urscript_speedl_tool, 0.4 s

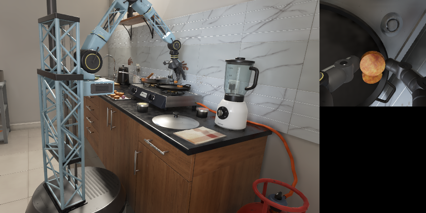R 133 154 1613, 11 98 15, 57 -19 80, 40, tips 0 -33 176, 30 104 172, 0 30 178, -30 104 172. Base. Camera 1157, 2 23 97, 100 -7 0

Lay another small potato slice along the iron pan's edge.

speedl(in_tool([0.004, -0.002, 0.039, 0.00, 0.00, 0.00]), a=5)
rq_move(186)
set_thumb([0.000, -0.013, 0.002])
set_index([0.000, 0.000, 0.000])
set_middle([0.000, 0.018, 0.005])
set_ring([0.000, 0.000, 0.000])
set_base([0.000, 0.000, 0.000])
